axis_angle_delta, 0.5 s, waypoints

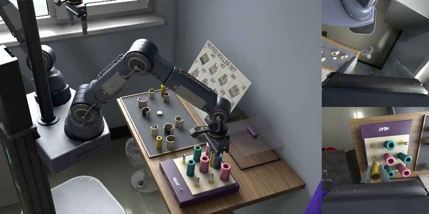R 335 -610 166, 0 1 -100, 31 95 1, 23. L 282 256 370, 0 0 -100, 0 100 0, 110. Base. Camera -458 -1268 1161, 51 62 -60, 78 -62 2

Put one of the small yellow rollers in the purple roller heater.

right position: -0.2 -0.6 -1.1; rotation: -0.97 -0.19 -0.17 0.3; gripper: 1.4
base: 0.0 0.0 0.0
